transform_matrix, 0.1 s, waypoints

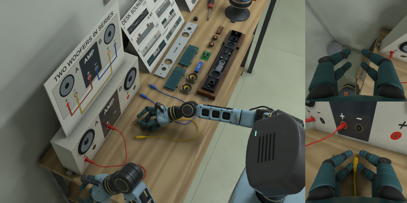R 581 -270 28, 80 43 -43, 48 -88 1, 14, tips 19 -15 131, 19 15 131, -19 9 130, -19 -14 131. L 533 153 197, 61 28 -74, 42 -91 0, 22, tips 19 19 131, 19 -20 131, -19 -19 131, -19 19 131. Base. Camera 142 387 1266, 29 -50 -81, -87 -49 -1
right matrix: 0.374 0.478 0.795 0.581 0.209 -0.879 0.430 -0.270 0.904 0.005 -0.428 0.028; gripper: 0.014; thumb: 0.019 -0.015 0.131; index: 0.019 0.015 0.131; middle: -0.019 0.009 0.130; ring: -0.019 -0.014 0.131
left matrix: 0.673 0.422 0.607 0.533 0.312 -0.907 0.284 0.153 0.670 -0.001 -0.742 0.197; gripper: 0.022; thumb: 0.019 0.019 0.131; index: 0.019 -0.020 0.131; middle: -0.019 -0.019 0.131; ring: -0.019 0.019 0.131
base: 0.000 0.000 0.000

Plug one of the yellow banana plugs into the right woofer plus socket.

right matrix: 0.374 0.476 0.796 0.568 0.207 -0.880 0.429 -0.278 0.904 0.004 -0.428 0.052; gripper: 0.015; thumb: 0.019 -0.016 0.131; middle: -0.019 -0.007 0.121; ring: -0.019 0.000 0.126
left matrix: 0.673 0.420 0.609 0.534 0.309 -0.908 0.284 0.153 0.671 -0.003 -0.741 0.197; thumb: 0.019 0.020 0.131; index: 0.019 -0.019 0.131; middle: -0.019 -0.020 0.131; ring: -0.019 0.020 0.131
